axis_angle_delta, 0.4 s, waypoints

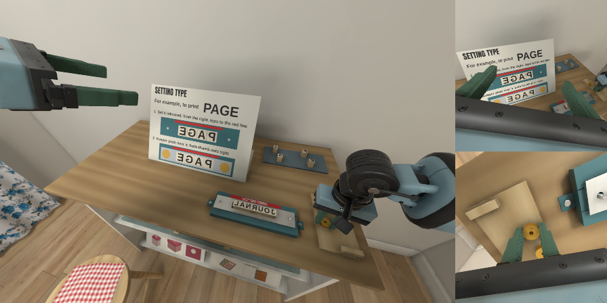R 412 -272 842, 0 -2 -100, 40 92 -2, 27. L 482 205 1190, 74 -56 -37, -65 -75 -17, 110. Base. Camera 214 2 1273, 75 2 -66, 2 -100 0

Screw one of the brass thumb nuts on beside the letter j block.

right position: 0.1 0.7 4.1; rotation: 0.00 -0.01 1.00 5.8; gripper: 2.3
base: 0.0 0.0 0.0
